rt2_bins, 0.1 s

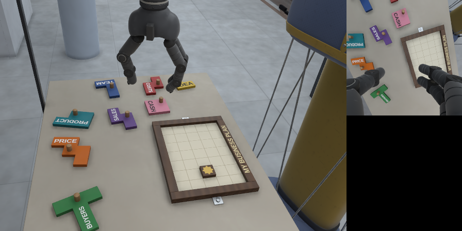R 661 -83 226, -3 0 -100, -81 59 2, 74, tips 0 -55 177, 15 41 178, -15 41 178. Camera 945 508 620, -40 -69 -61, -88 46 6

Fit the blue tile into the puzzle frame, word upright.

0 129 107 122 128 129 144 164 128 131 128 128 125 128 128 125 128
